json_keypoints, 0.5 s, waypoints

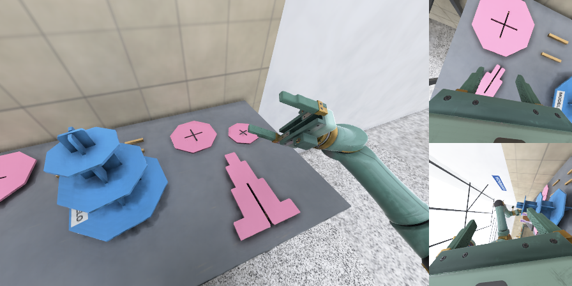R 450 -115 266, 6 94 33, 32 29 -90, 110. L 255 640 185, 37 21 -91, 50 -87 0, 70. Base. Head 0 46. Camera 176 0 465, 70 0 -72, 0 -100 0
{"right": {"points": [443.3, -227.9, 227.3, 429.4, -133.5, 324.9, 471.4, -95.8, 207.8]}, "left": {"points": [211.3, 614.4, 294.0, 277.8, 600.7, 185.3, 232.9, 678.8, 185.3]}, "base": [0.0, 0.0, 0.000], "head": [-0.001, 0.798]}

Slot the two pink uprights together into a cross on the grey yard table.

{"right": {"points": [418.8, -210.3, 190.0, 483.0, -138.0, 286.3, 455.5, -80.0, 173.2]}, "left": {"points": [248.2, 642.1, 226.3, 280.6, 606.7, 107.5, 255.6, 693.1, 109.0]}}
